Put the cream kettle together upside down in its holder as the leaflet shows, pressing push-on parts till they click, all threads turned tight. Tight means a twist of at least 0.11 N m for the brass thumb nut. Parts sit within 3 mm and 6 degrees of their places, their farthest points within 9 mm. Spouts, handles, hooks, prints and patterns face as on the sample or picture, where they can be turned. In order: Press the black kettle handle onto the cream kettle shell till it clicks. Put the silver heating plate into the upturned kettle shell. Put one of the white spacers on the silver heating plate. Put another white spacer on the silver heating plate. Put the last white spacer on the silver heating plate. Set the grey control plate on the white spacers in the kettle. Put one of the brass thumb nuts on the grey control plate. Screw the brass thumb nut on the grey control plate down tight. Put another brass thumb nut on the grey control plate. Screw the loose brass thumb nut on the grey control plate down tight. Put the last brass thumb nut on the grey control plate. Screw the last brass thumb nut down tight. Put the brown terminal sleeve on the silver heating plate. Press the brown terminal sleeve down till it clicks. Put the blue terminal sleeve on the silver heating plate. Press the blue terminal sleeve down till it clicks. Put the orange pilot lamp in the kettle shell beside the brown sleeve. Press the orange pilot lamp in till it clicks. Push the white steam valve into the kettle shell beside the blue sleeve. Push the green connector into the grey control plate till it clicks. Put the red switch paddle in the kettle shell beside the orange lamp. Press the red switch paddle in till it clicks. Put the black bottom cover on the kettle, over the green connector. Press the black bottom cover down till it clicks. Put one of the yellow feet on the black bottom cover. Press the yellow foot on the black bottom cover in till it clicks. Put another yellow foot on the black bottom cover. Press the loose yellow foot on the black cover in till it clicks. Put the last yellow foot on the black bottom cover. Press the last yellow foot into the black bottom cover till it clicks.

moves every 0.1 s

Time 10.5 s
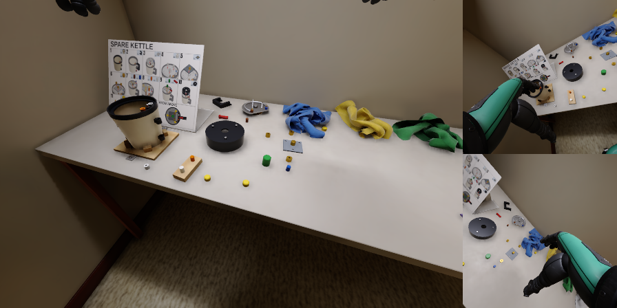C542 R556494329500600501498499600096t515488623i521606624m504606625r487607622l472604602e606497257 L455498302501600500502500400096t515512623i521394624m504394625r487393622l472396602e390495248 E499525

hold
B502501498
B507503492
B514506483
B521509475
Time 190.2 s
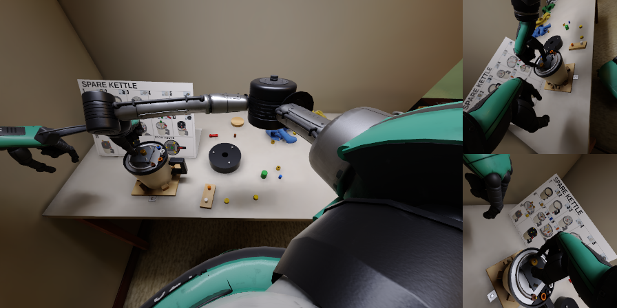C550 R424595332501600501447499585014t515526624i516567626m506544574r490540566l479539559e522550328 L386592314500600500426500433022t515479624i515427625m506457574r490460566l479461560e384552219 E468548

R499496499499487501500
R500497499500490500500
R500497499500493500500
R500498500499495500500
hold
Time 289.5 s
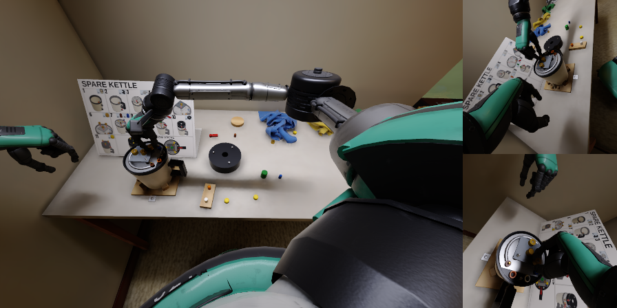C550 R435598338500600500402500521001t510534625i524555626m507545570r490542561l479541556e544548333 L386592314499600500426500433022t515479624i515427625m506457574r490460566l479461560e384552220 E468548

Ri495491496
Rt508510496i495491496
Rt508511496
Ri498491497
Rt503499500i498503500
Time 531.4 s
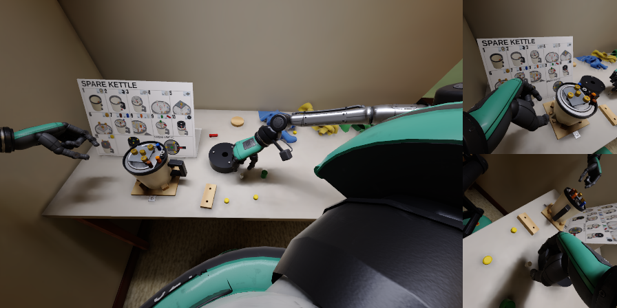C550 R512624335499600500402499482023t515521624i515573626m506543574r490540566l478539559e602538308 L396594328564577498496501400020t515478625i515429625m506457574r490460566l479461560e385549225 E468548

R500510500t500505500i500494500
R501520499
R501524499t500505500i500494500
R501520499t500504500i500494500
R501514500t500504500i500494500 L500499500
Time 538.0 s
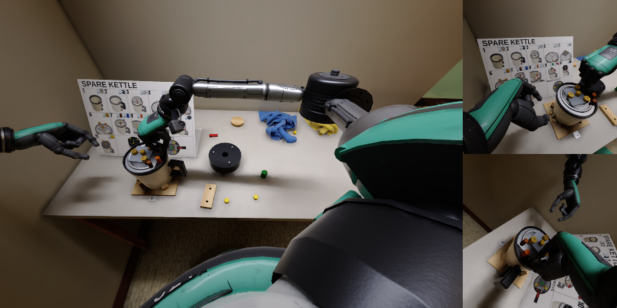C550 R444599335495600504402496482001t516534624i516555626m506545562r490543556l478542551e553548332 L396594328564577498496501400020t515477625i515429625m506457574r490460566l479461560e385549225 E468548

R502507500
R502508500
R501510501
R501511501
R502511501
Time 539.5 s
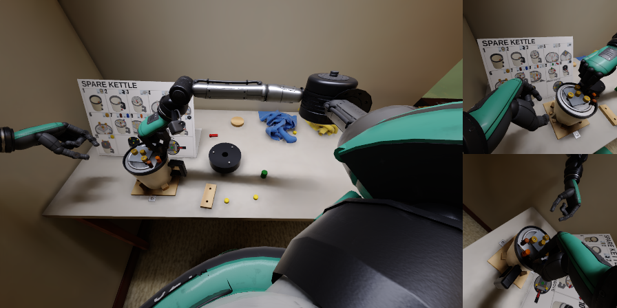C550 R444599335495600504402496482001t515534624i516555626m506545562r490543556l478542551e553549332 L396594328564577498496501400020t515478625i515429625m506457574r490460566l479461560e385549225 E468548

Rt504532485i507467481
R502504500t504532485
R502505500
R502506500
R501508500
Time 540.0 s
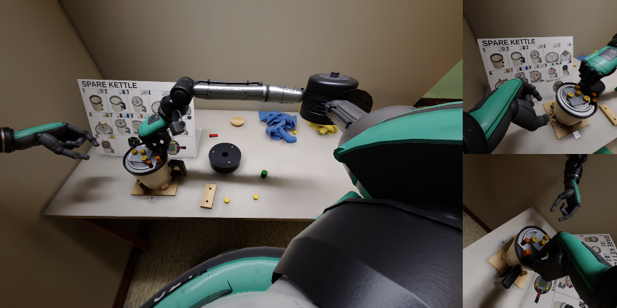C550 R444600335495600504402496482000t515535624i516555626m506545562r490543556l478542551e553549332 L396594328564577498496501400020t515478625i515429625m506457574r490460566l479461560e385549225 E468548

R501509501
R502511501
R502512501
R502514501
R502515501
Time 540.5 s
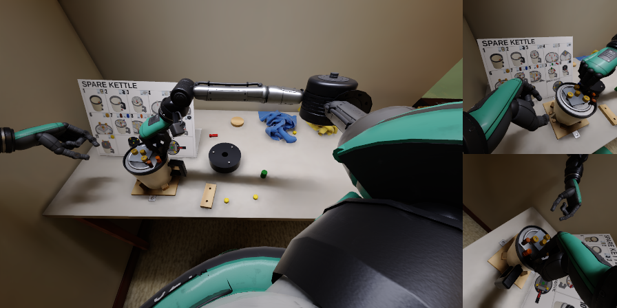C550 R443601336495600504402496482000t514535623i516555626m506545562r490543556l478542551e553549332 L396594328564577498496501400020t515477625i515429625m506457574r490460566l479461560e385549226 E468548

R501515501
R502514501
R502516501
R501518501
R501519501
R502520501
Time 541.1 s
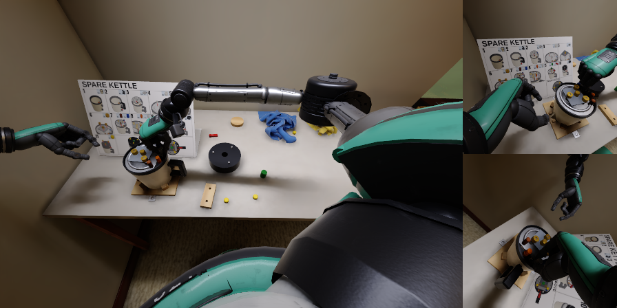C550 R443601336494600505402495482000t514535623i516555626m506545562r490543556l478542551e552550332 L395593328564577498496501400020t515478625i515429625m506457574r490460566l479461560e384549226 E468548

hold
R498501502500500500500
hold
hold
hold
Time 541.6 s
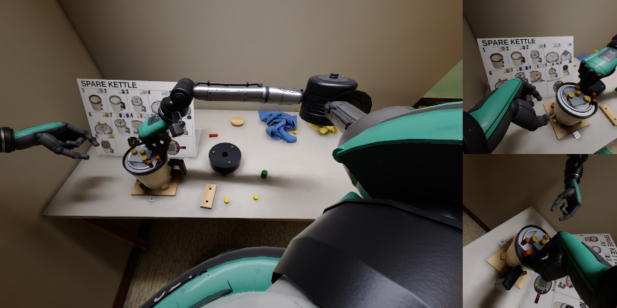C550 R443601335494600505402495482000t514534624i517554625m506545562r490543556l478542551e553549331 L396594328564577498496501400020t515477625i515429625m506457574r490460566l479461560e385549225 E468548

hold
hold
Rt503517494i503482492
R500501500t501500500i500500501
Rt500499500i499501500
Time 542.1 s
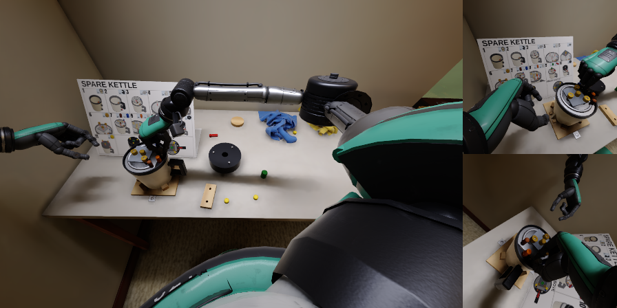C550 R443601336494600505402495483002t514533624i518556627m506545562r490543556l478542551e553550331 L396594328564577498496501400020t515477625i515429625m506457574r490460566l479461560e385549225 E468548

Rt499499500i498501499
Rt500498500i499501499
R500499500t500498500i500503499
R500494500t501492500i499511499m500499504r500500503l500499503
R500490500t501493500r500499504
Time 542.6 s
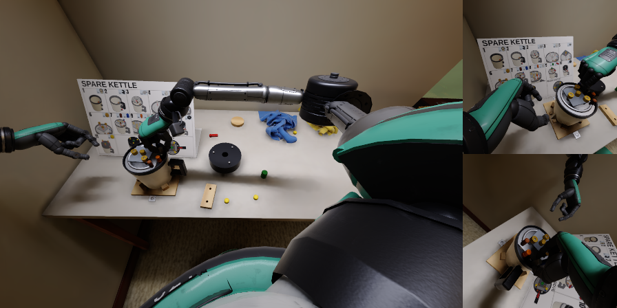C550 R443600335494600505402495482011t514527624i516562625m507544565r490542557l478541552e553549331 L396594328564577498496501400020t515478625i515429625m506457574r490460566l479461560e385549225 E468548

R500487500t501497500i499507499m500499508r500498507l501498506
R500487500t500501500i499502500m500500505l500499503
R500491500r500500504l501498503
Rm500500502r500500502l501499503
Rt500501500i500499500m500499503r500500502
Rm500500502
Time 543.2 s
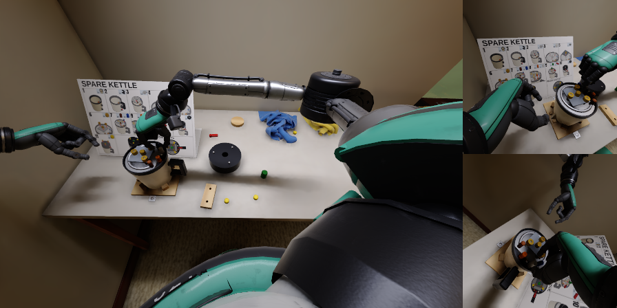C550 R443596336494600505402495482013t514527624i515567625m507543572r490541565l479539559e553548332 L396594328564577498496501400020t515478625i515429625m506457574r490460566l479461560e385549225 E468548

R501499500t500496500i500503500m500500502r500500501l500500501
R507496500t500490500i500509500
R516492500499501500500t501489500i500511500m500501502
R528492500
R539493499499502499500
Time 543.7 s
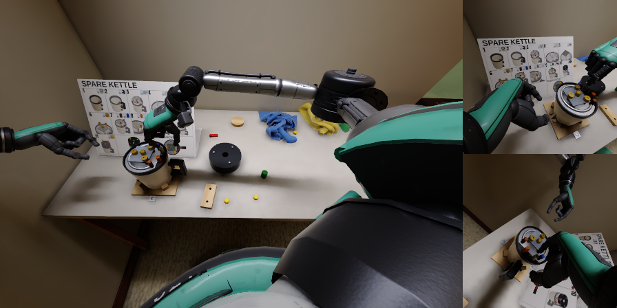C550 R452593336494600504401495483030t515516624i515578625m507544574r490541566l479539559e560547331 L396594328564577498496501400020t515477625i515429625m506457574r490460566l479461560e385549225 E468548

R548495500499502499500
R554497501499502499500e548487485
R556499501499502499500
R557499501499502498500
R557500500498502498500
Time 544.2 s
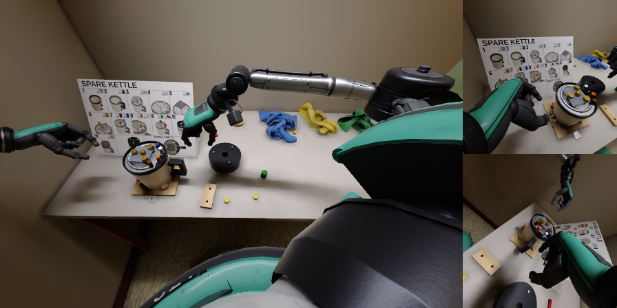C550 R479592336496600503401497488031t515516624i515578625m507544575r490541566l479539559e584541322 L396594328564577498496501400020t515477625i515429625m506457574r490460566l479461560e385549225 E468548

R556501501
R555508501498502499500
R554515501499502499500
R551524501499502498500
R547531501
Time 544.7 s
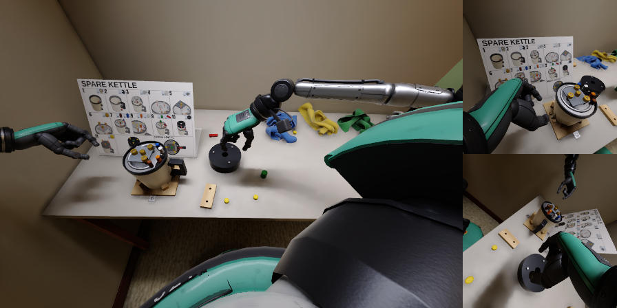C550 R507599337498600502400498491031t515516624i515578625m507544575r490541566l479539559e604534306 L396594328564577498496501400020t515478625i515429625m506457574r490460566l479461560e385549225 E468548

R544535501499502499500
R543536501499502499500
R541534500 L500500500
R537531500499501499500
R531526500499501499500
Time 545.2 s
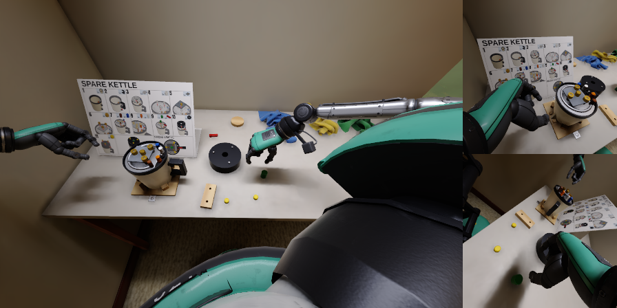C550 R527617337499600500400499494031t515516624i515578625m507544575r490541566l479539559e609529297 L396594328564577498496501400020t515478625i515429625m506457574r490460566l479461560e385549225 E468548

R526521501
R520516500500501499500
R514511500
R508506500
hold
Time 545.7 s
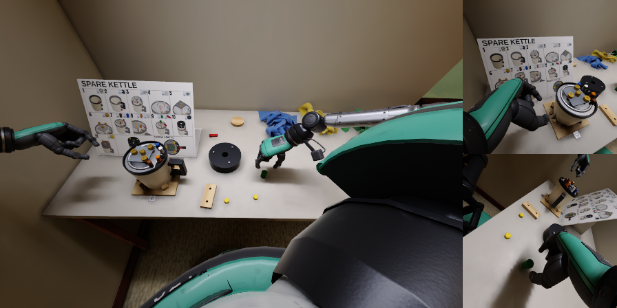C550 R535623338500600500400500495031t515516624i515578625m507544575r490541566l479539559e610528295 L396594328564577498496501400020t515477625i515429625m506457574r490460566l479461560e385549225 E468548

hold
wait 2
R499510500t500503500i500497500
R499520500t500505500i500495500
R499523500i500495500
R500520500t499504500i500495500
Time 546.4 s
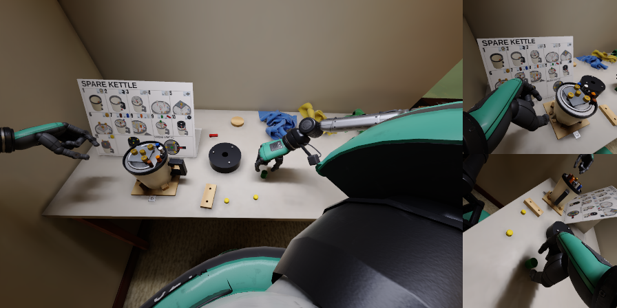C550 R535629338500600499400500495025t515520624i515574625m507544575r490541566l479539559e609531298 L396594328564577498496501400020t515477625i515429625m506457574r490460566l479461560e385549225 E468548

R500515500t500503500i500495500
R500509499t500503500i500495500
R500504500t500503500i500495500
Rt500503500i500495500
Rt500503500i500495500
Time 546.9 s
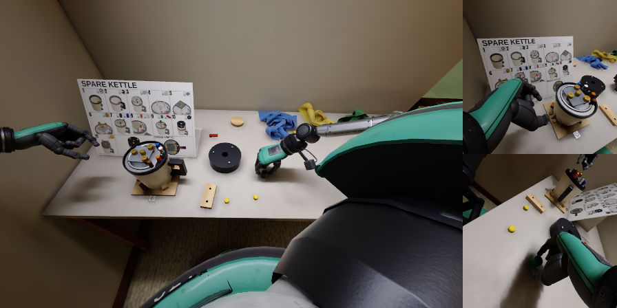C550 R535634338500600500400500495017t515524624i515567625m507544575r490541566l479539559e608533300 L396594328564577498496501400020t515477625i515429625m506457574r490460566l479461560e385549225 E468548

Rt500503500i500495500
Rt500503500i501495500
Rt500503500i501495500
Rt500502500i500497499
Rt501509498i501491497m500500498r500500499l500501499
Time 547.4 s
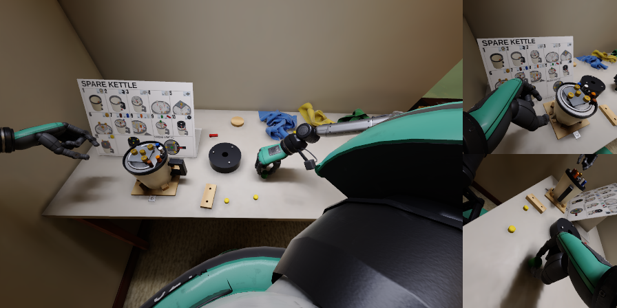C550 R535634338500600500400500495012t515526624i516562626m507544575r490541566l479539559e608533300 L396594328564577498496501400020t515477625i515429625m506457574r490460566l479461560e385549225 E468548

Rt501515496i502486495m500500497r500500497l501500497
Rt501517495i502485494m500500497l501501497
R500498499t501517495i503484494m500500497r500500497
R498494499m500500497r500500497l501501498
R495488500t501514497i502486496m500500497l500500498
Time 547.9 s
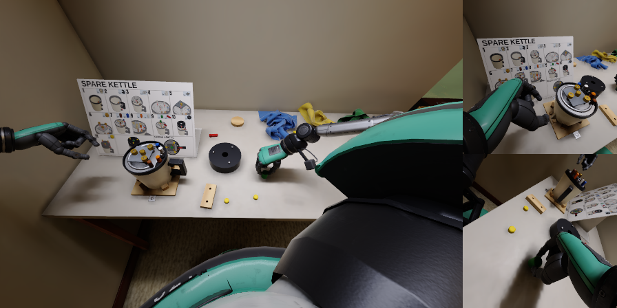C550 R534633337500600500400500495010t515527624i516561625m507544570r490541562l479540556e608532300 L396594328564577498496501400020t515478625i515429625m506457574r490460566l479461560e385549225 E468548

R489481500t501509498i501491498m500500497r500500497l500500498
R481476500t501507498i501493498m500500497l500500498
R472471499m500500497r500501497l500501498
R466466499m500500497
R462464499m500500497l500501499
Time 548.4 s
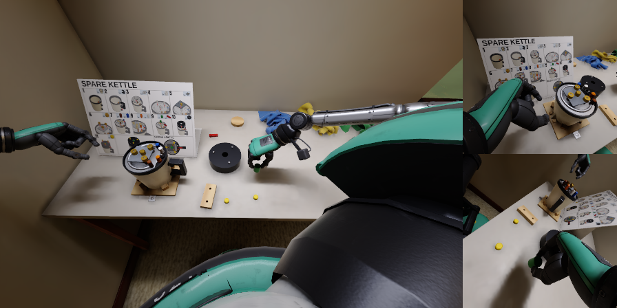C550 R523620337500600500400500495011t516527624i516561625m507544566r490541558l479541552e608531300 L396594328564577498496501400020t515477625i515429625m506457574r490460566l479461560e385549225 E468548

R461464499
R461463498r500501499
R461463498
R461463499
R461464499
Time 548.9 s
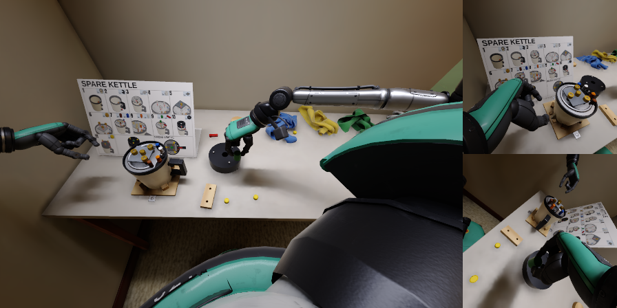C550 R504601336500600500400500495011t516527624i516561625m507544564r490542557l478541552e602535307 L396594328564577498496501400020t515477625i515429625m506457574r490460566l479461560e385549225 E468548

R460466499e478506524
R457469498
R453476498
R450485497
R448492498
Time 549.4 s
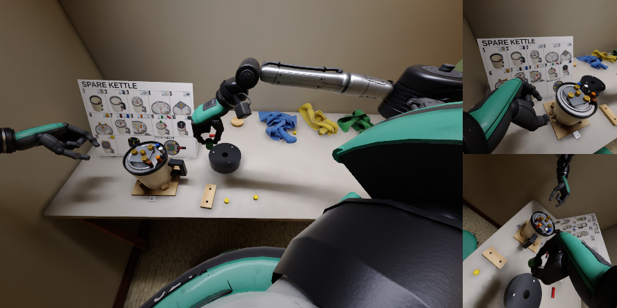C550 R481588335500600500400500495011t516527624i516561625m507544564r490542557l478541552e587540321 L396594328564577498496501400020t515477625i515429625m506457574r490460566l479461560e385549225 E468548

R447496498e454507525
R447499497t501510498i501491497l500501499
R448500497t501511498i501489497m500501499
R448502497t501513497i501488496
R449503497t501515496i502486495r499501499
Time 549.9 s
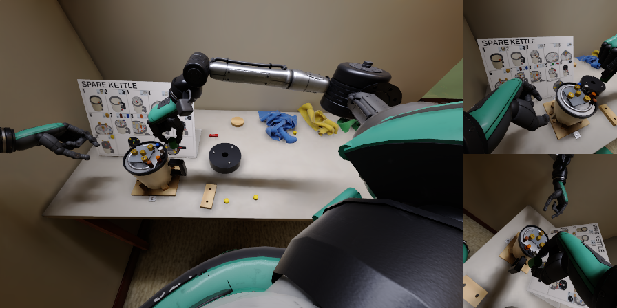C550 R453587334501600500400501495011t516527624i515561625m507545563r490542557l478542551e561543332 L396594328564577498496501400020t515478625i515429625m506457574r490460566l479461560e385549225 E468548

R454505497t502516496i503484495
R460505498t502517495i503484494e463501503
R468505499
R475504500
R483504500
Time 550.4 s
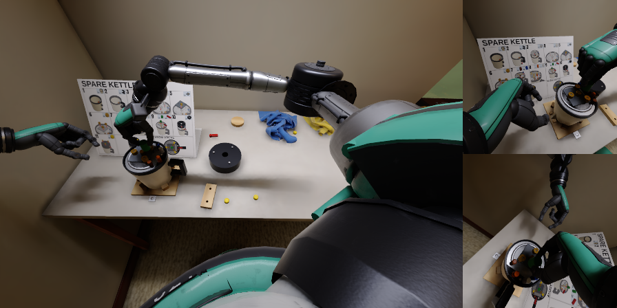C550 R434589332501600500400501495011t516528624i516561625m507545563r489543556l478542551e542544333 L396594328564577498496501400020t515477625i515429625m506457574r490460566l479461560e385549225 E468548

R489503499t501511497i501489496
R495501499t500507499i500493498
R498500500i501493498
Rm499500501
R500500500500500501500
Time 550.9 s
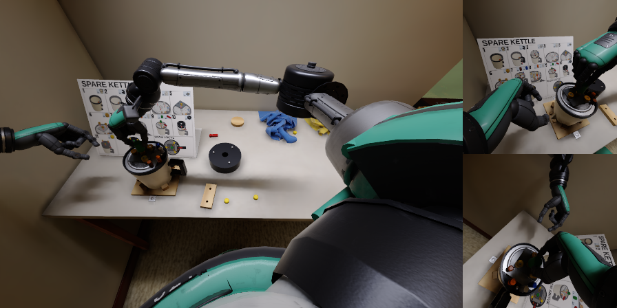C550 R431590332500600500400500495012t516527624i516561625m507545563r489543556l478542551e539545333 L396594328564577498496501400020t515477625i515429625m506457574r490460566l479461560e385549225 E468548

hold
hold
hold
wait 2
R500501500501500499500
R500502500
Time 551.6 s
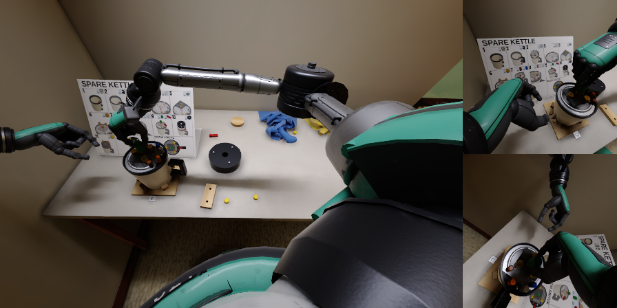C550 R430590332500600500400500495012t516527624i516562625m506545563r489543556l478542551e539545332 L396594328564577498496501400020t515477625i515429625m506457574r490460566l479461560e385549225 E468548

R500504499
R500505500
R500505500
R500504500
R500505499
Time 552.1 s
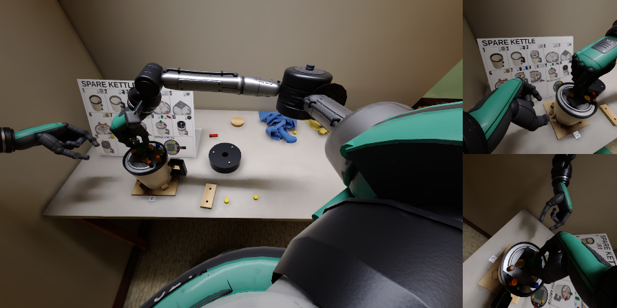C550 R430592332500600501400500495012t516527624i516562625m506545563r489543556l478542551e539546332 L396594328564577498496501400020t515478625i515429625m506457574r490460566l479461560e385549225 E468548

R500505500
R501506500
R501507500t502510498i501491498
R500499500t502511497i501489497
R500497500t502512497m500500499
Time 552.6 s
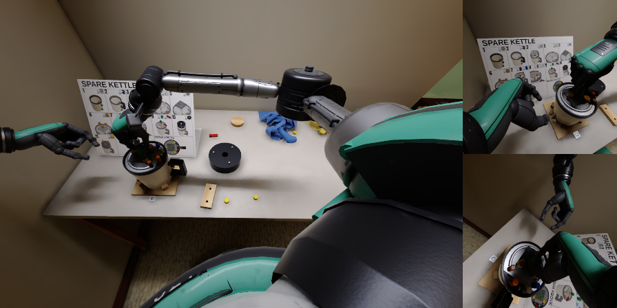C550 R430593332500600501400500495011t516528624i515562626m506545563r489543556l478542551e538547332 L396594328564577498496501400020t515477625i515429625m506457574r490460566l479461560e385549225 E468548

Rt501513496i502487496
hold
hold
hold
Rt501513497i502485496
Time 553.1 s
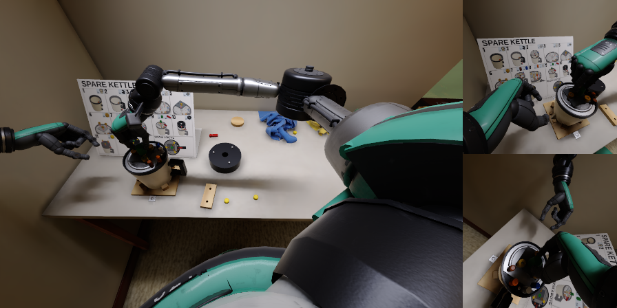C550 R430593332500600501400500495011t516528624i515562626m506545562r489543556l478542551e539547332 L396594328564577498496501400020t515478625i515429625m506457574r490460566l479461560e385549225 E468548

Rt501519494i503480493m500500501
Rt503532488i506468485r500499501l501499501
R501499500t504540481i508461478
R501501500t505540481
R501503499t505540480i509460477r500501499l500500499
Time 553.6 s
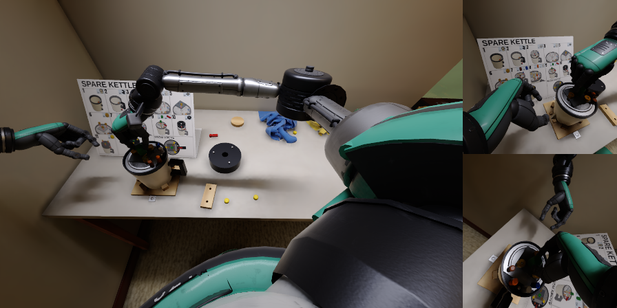C550 R430594332500600501400500495009t516530624i516561626m506545563r490542557l478541552e539547332 L396594328564577498496501400020t515477625i515429625m506457574r490460566l479461560e385549225 E468548

R501507499t504536484i508462480m500500499l500501499
R500510499t503530487i506467484
R500513500t503534485i507464481
R501516500t504538482i508461478
R501518500499500499500t505540481i508460477
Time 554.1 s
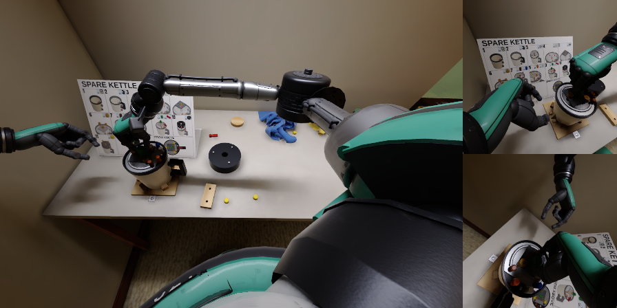C550 R430596333499600501400499495009t515529624i516560626m506545562r490543556l478542551e538548332 L395594328564577498496501400020t515477625i515429625m506457574r490460566l479461560e385549225 E468548

R501517500t505540481
Ri508460477
R501515500
R500511500
R500507500
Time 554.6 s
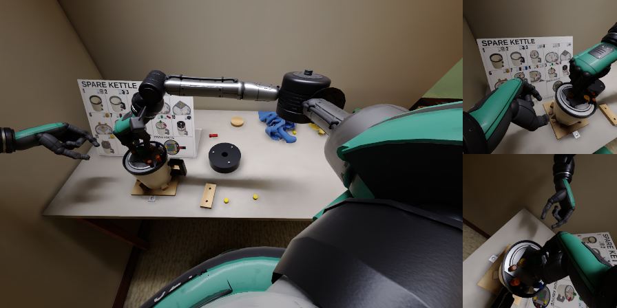C550 R430596333499600500400499495009t515529624i516560625m506545562r490543556l478542551e538548332 L395594328564577498496501400020t515477625i515429625m506457574r490460566l479461560e384549225 E468548

R500504500
R500502500
R500501499
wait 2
Rt503530488i505470486
Rt501509498i502491497
Rt500499500i500501500
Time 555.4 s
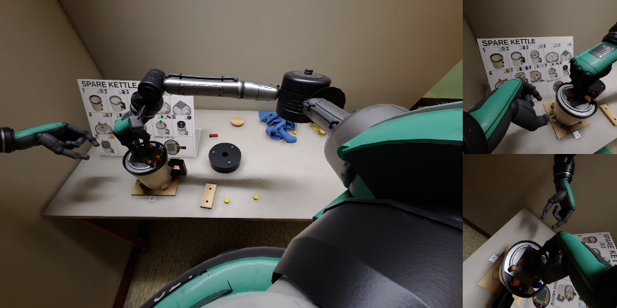C550 R430595332500600500400500495011t515528624i516561626m506545562r490543556l478542551e539548332 L396594328564577498496501400020t515478625i515429625m506457574r490460566l479461560e385549225 E468548

Rt500499500i499501500
Rt500499500i499502500
R501501500t500499500i499502500
Rt500495500i499507500m500500502r500499502l500499501
Rt500492500i499513500m500499505r500497503l500498504
Rt500495500i499514500m500497506r500497505l501497504
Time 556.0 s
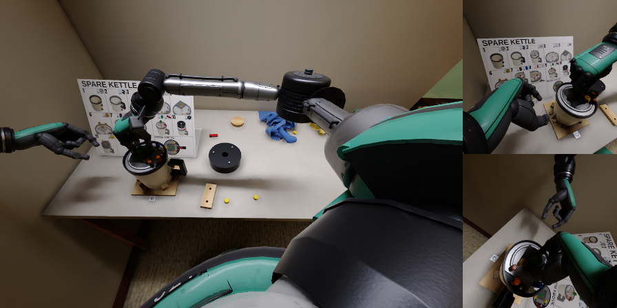C550 R431596332500600500400500495018t515522624i515565625m506545564r490542558l478541552e539548332 L396594328564577498496501400020t515478625i515429625m506457574r490460566l479461560e385549225 E468548

Rt500499500i499513500m500500505r500499506l501499505
R499501500i499512500m500500503r500500505
Ri500507500m500501506l500500503
Rm500500505r500500502
Ri500504501r500500502l500500502
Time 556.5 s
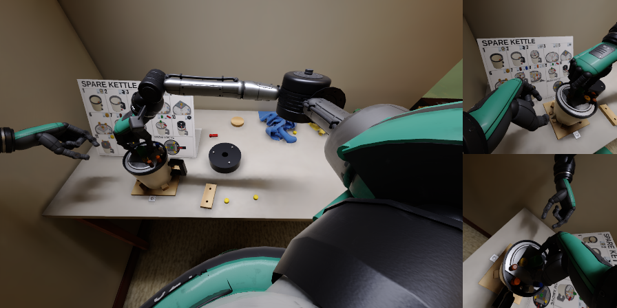C550 R431596332500600500400500495024t515521624i515576625m506544573r490540564l478539558e539548332 L396594328564577498496501400020t515477625i515429625m506457574r490460566l479461560e385549225 E468548

R500500500i500502501
Ri500501501l501500501
R499498500i500500501
R499494500i500499501
R500488500500501500500i500498500
R502482501500503500500i500496500
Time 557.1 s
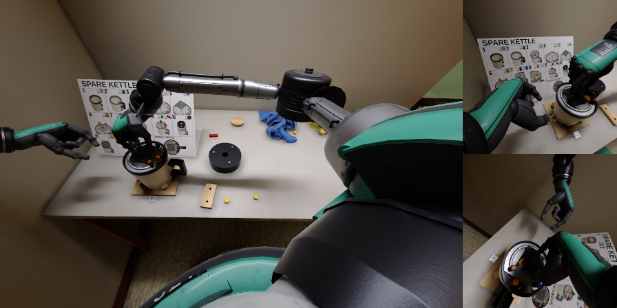C550 R431593332500600500400500495024t515521624i515576626m506544574r490540566l479539559e539547332 L396594328564577498496501400020t515477625i515429625m506457574r490460566l479461560e385549225 E468548

R505479503500506501500i500496499
R508483505500511501500
R512488507500515500500e513491502
R514492508499517500500e515491502
R515495509499518500500
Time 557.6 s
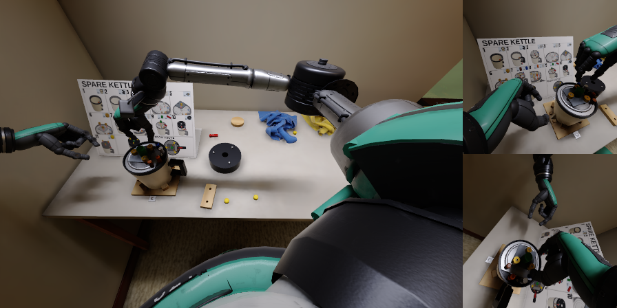C550 R435586335499600500401499516022t515521624i515572625m506544574r490540566l479539559e544543333 L396594328564577498496501400020t515478625i515429625m506457574r490460566l479461560e385549225 E468548

R516498509500519500500
R518499510500519500500
R520502511500519501500
R521505513499519500500
R523507514499519500500
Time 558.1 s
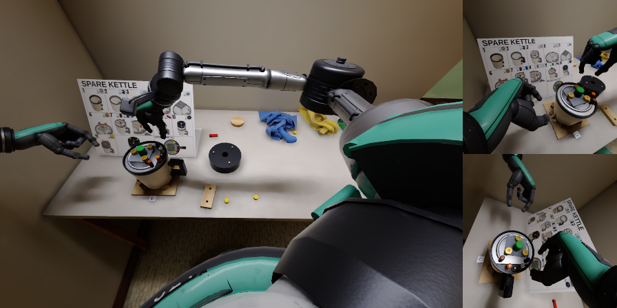C550 R445586341498600499412499548022t515521624i515572625m506544574r490540566l479539559e553543333 L396594328564577498496501400020t515477625i515429625m506457574r490460566l479461560e385549225 E468548

R524508515500519500500
R525509515500519500500
R525510515500519500500e515499497
R525510515499519500500
R525510515499518500500
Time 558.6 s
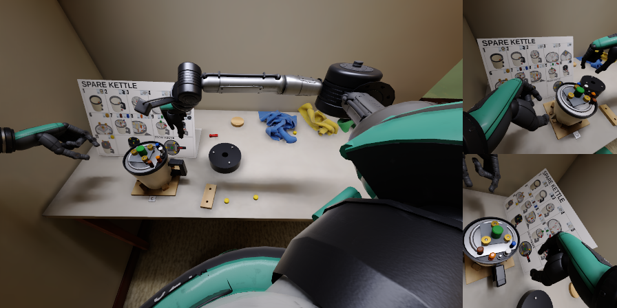C550 R457591349497600499434499575022t515521624i515572625m506544574r490540566l479539559e561543331 L396594328564577498496501400020t515477625i515429625m506457574r490460566l479461560e385549225 E468548

R526511515500518500500
R526510515500519500500
R526510515500519499500
R525510516500519499500
R525511517500519500500
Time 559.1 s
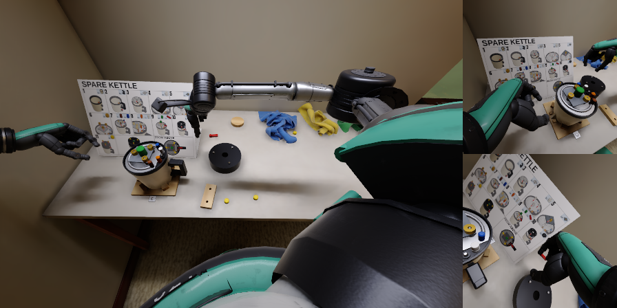C550 R470597357496600499462499593022t515521624i515572625m506544574r490540566l479539559e568545329 L396594328564577498496501400020t515477625i515429625m506457574r490460566l479461560e385549225 E468548

R525515520499518500500
R523521528499517500500e504503498
R519528535500514500500e499504500
R511532539500508500500
R505535540500503500500
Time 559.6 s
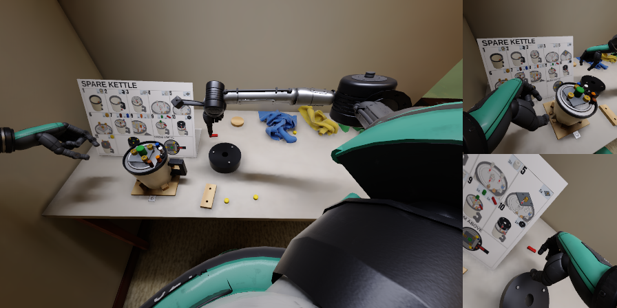C550 R480608373496600499488501599022t515521624i515572625m506544574r490540566l479539559e569548329 L396594328564577498496501400020t515478625i515429625m506457574r490460566l479461560e385549225 E468548

R501533538
R500530534501500500500
R500525528
R500521523
R499517517
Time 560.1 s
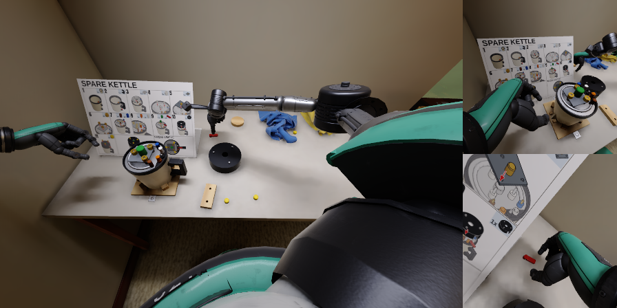C550 R481623389496600499489501599022t515521624i515572625m506544574r490540566l479539559e561553329 L396594328564577498496501400020t515477625i515429625m506457574r490460566l479461560e385549225 E468548

R499512512
R500506506
hold
hold
hold
R500501500i500501500
